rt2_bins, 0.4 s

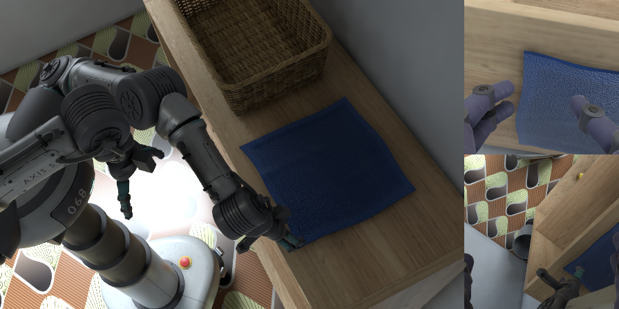R 276 15 1259, 0 0 -100, 0 100 0, 83, tips 0 -50 96, 8 49 97, -8 49 97. L 472 69 1055, 33 25 -91, -73 68 -8, 34, tips 0 24 97, 8 -22 97, -8 -22 97. Camera 576 -184 1871, -27 40 -88, 93 33 -14

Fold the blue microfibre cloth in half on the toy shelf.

0 128 128 128 128 128 128 0 128 128 128 128 128 128 128 128 128 130 124 123 139 124 118 150 128 128 128 128 128 128 128 128 128
